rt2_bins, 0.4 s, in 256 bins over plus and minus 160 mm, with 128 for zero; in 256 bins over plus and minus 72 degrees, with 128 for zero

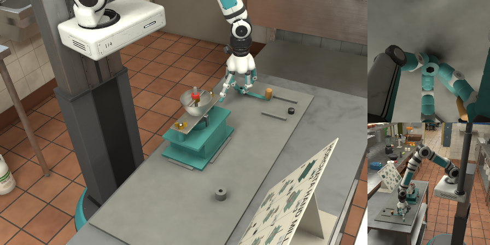R 432 312 38, 1 0 -100, 96 27 1, 19, tips 0 -14 144, 105 -34 136, 13 15 146, -13 15 146, -105 -34 136. Base. Camera 1179 -685 883, -57 53 -63, 72 69 -8

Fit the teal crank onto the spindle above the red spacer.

0 133 103 181 127 128 114 247 128 127 129 126 129 130 127 129 128 129 128 128 131 129 130 128 128 128
